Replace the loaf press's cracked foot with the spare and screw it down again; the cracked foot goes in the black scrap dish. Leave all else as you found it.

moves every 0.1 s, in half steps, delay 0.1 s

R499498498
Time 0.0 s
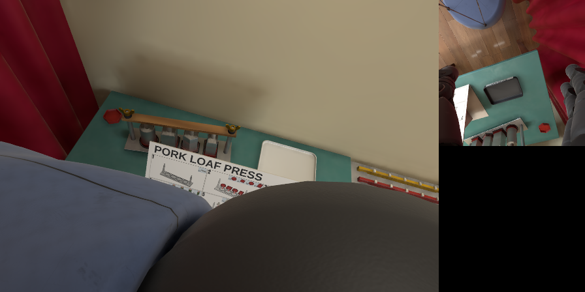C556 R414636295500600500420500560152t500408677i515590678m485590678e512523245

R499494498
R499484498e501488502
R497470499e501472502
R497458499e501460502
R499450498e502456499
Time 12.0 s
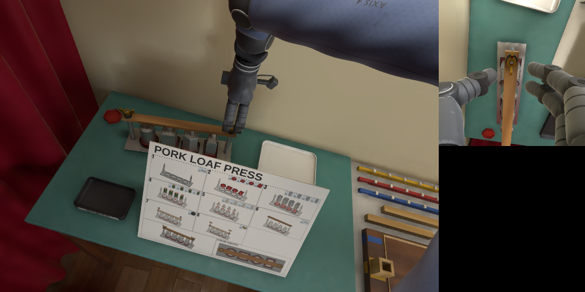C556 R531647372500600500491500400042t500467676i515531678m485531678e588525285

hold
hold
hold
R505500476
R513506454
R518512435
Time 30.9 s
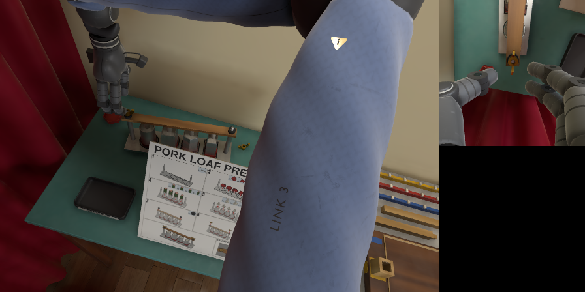C556 R453647379500600501491501400042t500467676i515532678m485532678e540530316

R521510433
R522516430
R512530452
R504538484497500499500e508522509
R512526514e500516509
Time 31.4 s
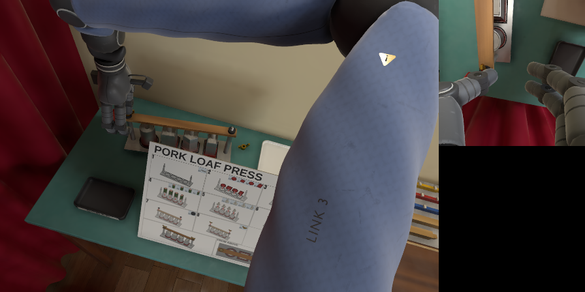C556 R458653365500600501491501400042t500467676i515532678m485532678e549533315

R523506533e506510503
R516496544e496508505
R498498549e477508513
R471498542t500497501
R450498526
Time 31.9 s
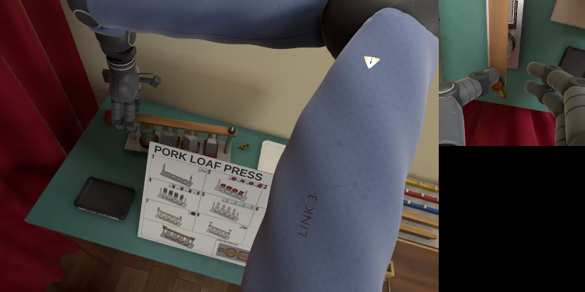C556 R461655374500600500491500400040t500469676i515532678m485532678e547534316

R440498500t500497501
R445496476
R464496454
R488496442
R515496445
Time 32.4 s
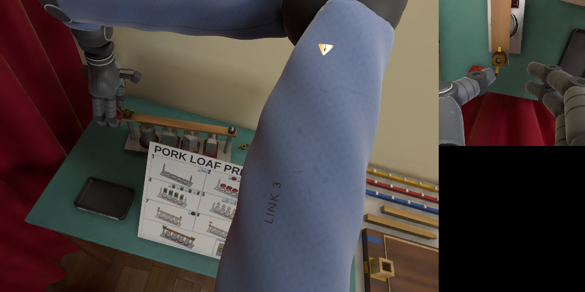C556 R450655373500600500491500400045t500464677i515532678m485532678e538534319

R535498457t500503499e546496483
R549498481t500504499e547498482
R553498504t500504499e540502486
R545498530e522506494
R527498547t500501500e502508503
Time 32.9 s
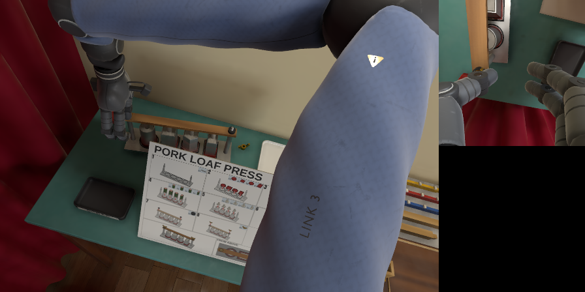C556 R460655366500600500491500400041t500469676i515532678m485532678e550533314

R498498554t500499500e476510514
R473498550t500498501e458508519
R453498531t500497501
R443496509t500496501
R445496481
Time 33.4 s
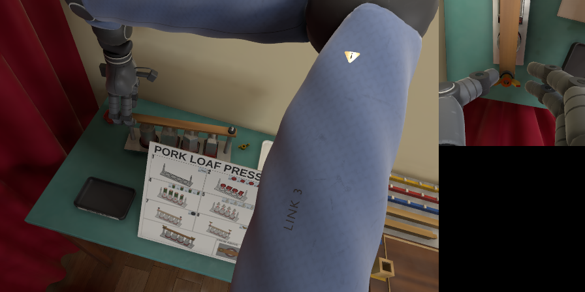C556 R458655377500600499491499400040t500469676i515532678m485532678e543534317

R457496460
R481498446
R504498442
R529498454e542496485
R546498471t500503499
